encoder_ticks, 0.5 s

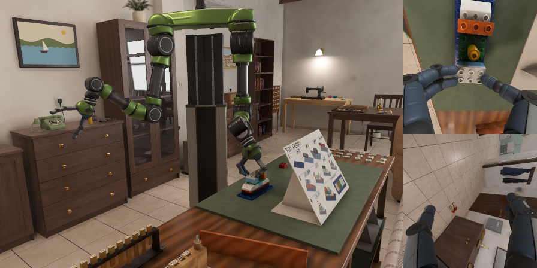R joints 44 7 120 0 -109 1, 465 -594 1135, 61 -59 -52, 36 -38 85, 126, tips 0 -75 146, 12 74 147, -12 74 147. L joints -3 -9 102 -36 -73 -117, 445 263 891, 1 2 -100, 56 83 2, 36, tips 0 26 128, 12 -27 130, -12 -27 130. Torso joints 761. Base. Camera 1692 221 1350, -97 -14 -20, -14 99 -3
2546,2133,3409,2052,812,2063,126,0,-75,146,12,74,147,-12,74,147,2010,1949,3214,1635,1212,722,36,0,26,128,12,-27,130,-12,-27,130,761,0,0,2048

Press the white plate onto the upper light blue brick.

2546,2134,3410,2053,809,2063,126,0,-75,146,12,74,147,-12,74,147,2010,1949,3222,1641,1201,713,32,0,25,128,12,-26,130,-12,-26,130,760,0,0,2048
